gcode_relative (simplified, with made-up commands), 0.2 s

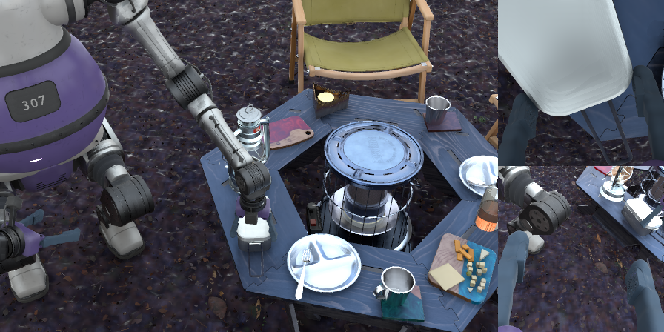R 362 -57 278, -42 78 -46, 88 47 -2, 100. L 459 413 65, 0 0 -100, 63 78 0, 97. Camera 1378 -132 1280, -64 37 -67, 51 86 -1

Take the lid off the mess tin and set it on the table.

T2 G91 G1 X0.1 Y-0.1 Z6.3 A0.0 B0.0 C0.0 S87.8
